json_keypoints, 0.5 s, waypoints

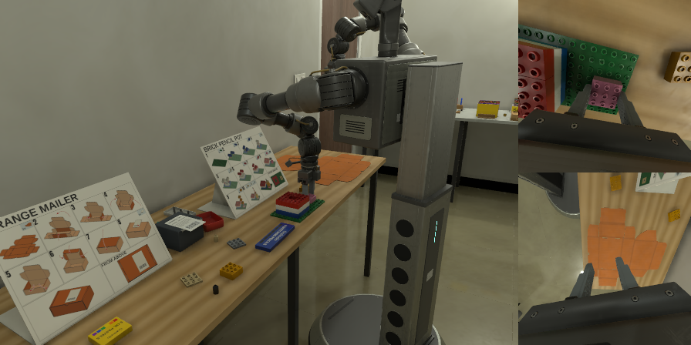R 419 -238 399, 0 0 -100, 86 51 0, 40. L 305 89 30, 0 0 -100, 24 -97 0, 46. Base. Camera -629 1229 633, 69 -64 -32, -69 -73 -3
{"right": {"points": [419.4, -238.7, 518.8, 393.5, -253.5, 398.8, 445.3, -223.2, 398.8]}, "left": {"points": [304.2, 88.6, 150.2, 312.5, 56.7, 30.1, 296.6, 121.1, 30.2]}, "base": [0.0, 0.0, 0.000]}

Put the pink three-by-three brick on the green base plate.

{"right": {"points": [419.2, -238.4, 518.8, 393.5, -253.4, 398.8, 445.2, -223.1, 398.8]}, "left": {"points": [304.9, 88.7, 132.5, 311.7, 61.2, 12.5, 297.5, 116.3, 12.5]}, "base": [-0.1, 0.0, 0.001]}
